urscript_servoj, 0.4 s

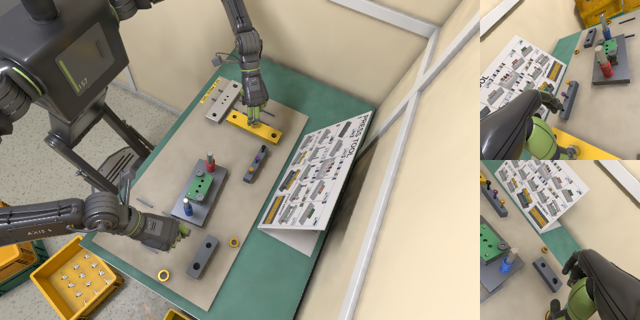R joints 105 65 -112 109 76 -47 30, 509 -273 174, -1 0 -100, 94 35 -1, 29, tips 15 15 109, 16 75 107, 6 44 74, -10 40 66, -22 39 59. L joints 101 57 -112 103 94 -40 -2, 511 205 155, 0 0 -100, -71 71 0, 70, tips 15 -4 124, 24 -89 126, 7 -89 125, -10 -40 66, -21 -40 59. Torso joints 479. Base. Camera 719 -380 972, -16 44 -88, 89 46 7
servoj([1.8397, 1.1409, -1.9570, 1.8954, 1.3285, -0.8169, 0.5183]) # right
rq_move(178) # right
set_thumb([0.015, 0.015, 0.109]) # right
set_index([0.016, 0.075, 0.107]) # right
set_middle([0.006, 0.044, 0.074]) # right
set_ring([-0.010, 0.040, 0.066]) # right
set_little([-0.022, 0.039, 0.059]) # right
servoj([1.7689, 0.9954, -1.9481, 1.7933, 1.6487, -0.6925, -0.0267]) # left
rq_move(69) # left
set_thumb([0.015, -0.004, 0.124]) # left
set_index([0.024, -0.089, 0.126]) # left
set_middle([0.007, -0.089, 0.125]) # left
set_ring([-0.010, -0.040, 0.066]) # left
set_little([-0.021, -0.040, 0.059]) # left
set_torso([0.479])
set_base([0.000, 0.000, 0.0000])

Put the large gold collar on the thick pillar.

servoj([1.7613, 1.1922, -2.0101, 1.7350, 1.4336, -0.6711, 0.2684]) # right
rq_move(186) # right
set_thumb([0.017, 0.017, 0.106]) # right
set_index([0.016, 0.076, 0.107]) # right
set_little([-0.021, 0.040, 0.059]) # right
rq_move(68) # left
set_middle([0.007, -0.090, 0.125]) # left
set_ring([-0.010, -0.040, 0.065]) # left
